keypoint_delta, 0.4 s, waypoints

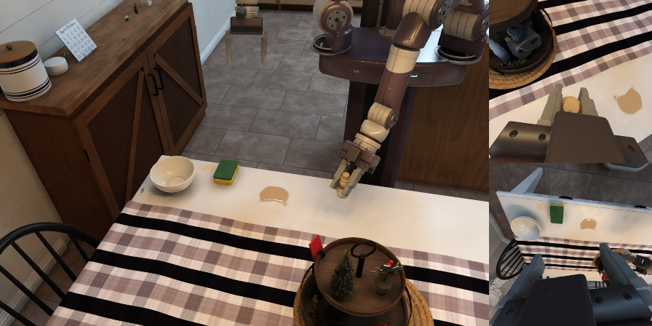R -35 597 1171, -7 93 -36, 100 8 0, 94. L 208 812 813, -52 72 -46, -66 0 75, 29. Camera 1729, -4 65 75, 100 7 0

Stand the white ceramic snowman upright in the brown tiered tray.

R500500500500500500500500500 L498430410518501475513501496
